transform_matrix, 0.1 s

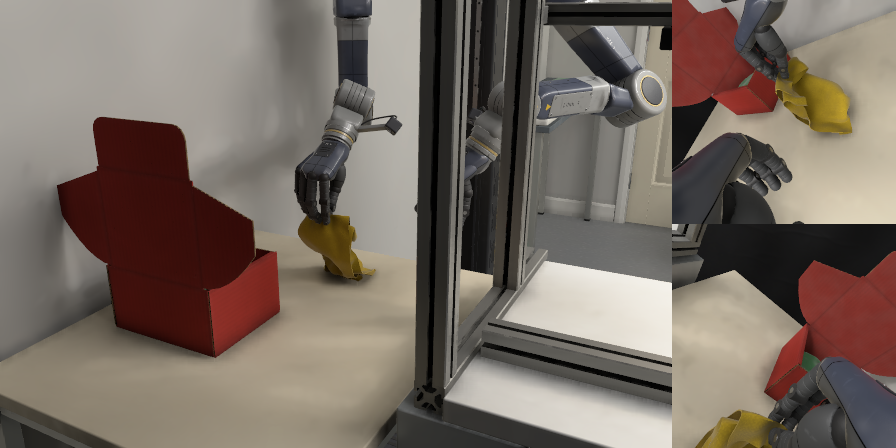R 454 -66 139, 14 -1 -99, 99 1 14, 0, tips 14 37 125, 22 52 126, 4 51 126, -12 47 122, -28 49 110. L 365 133 133, 0 0 -100, -67 74 0, 39, tips 15 -20 124, 21 -74 125, 4 -74 125, -13 -75 122, -28 -76 109. Base. Camera 1452 559 549, -81 -49 -34, -51 86 -3
right matrix: -0.006 0.990 0.141 0.454 1.000 0.007 -0.007 -0.066 -0.008 0.141 -0.990 0.139; gripper: 0.000; thumb: 0.014 0.037 0.125; index: 0.022 0.052 0.126; middle: 0.004 0.051 0.126; ring: -0.012 0.047 0.122; little: -0.028 0.049 0.110
left matrix: -0.742 -0.671 -0.002 0.365 -0.671 0.742 0.002 0.133 0.000 0.003 -1.000 0.133; gripper: 0.039; thumb: 0.015 -0.020 0.124; index: 0.021 -0.074 0.125; middle: 0.004 -0.074 0.125; ring: -0.013 -0.075 0.122; little: -0.028 -0.076 0.109
base: 0.000 0.000 0.000

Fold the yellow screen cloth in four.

right matrix: -0.005 0.990 0.142 0.464 1.000 0.006 -0.006 -0.066 -0.007 0.142 -0.990 0.130; thumb: 0.016 0.048 0.121; index: 0.021 0.045 0.123; middle: 0.004 0.048 0.124; ring: -0.012 0.048 0.122
left index: 0.021 -0.073 0.125; little: -0.028 -0.077 0.109
